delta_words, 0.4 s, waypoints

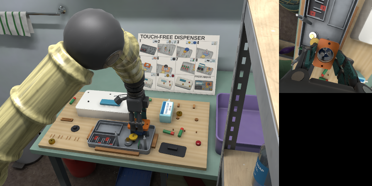R -65 768 837, 0 100 0, 24 0 97, 57. Base. Camera 866, -5 59 80, 100 8 0

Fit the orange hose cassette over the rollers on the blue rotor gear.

R down 1 near 1 close 12 B500500500
